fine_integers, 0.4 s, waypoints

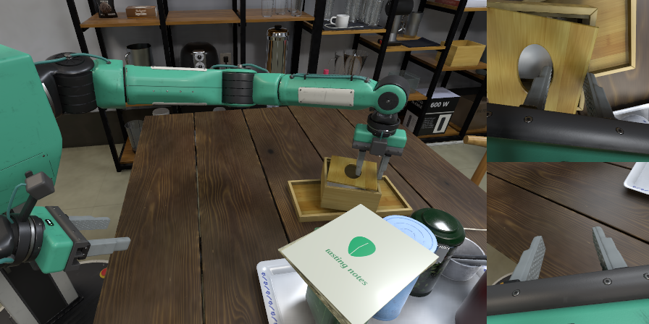R 398 89 172, 9 81 -58, 99 -11 0, 60. L 687 628 108, 1 0 -100, 96 28 1, 40. Camera 799 -69 573, -49 66 -57, 81 59 0
39774,8891,17190,-17517,-15685,-9105,5987,68680,62796,10787,18741,25115,42,4038

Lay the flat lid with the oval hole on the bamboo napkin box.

39775,8886,17189,-17517,-15686,-9103,5986,68266,62746,10291,18742,25117,35,3058
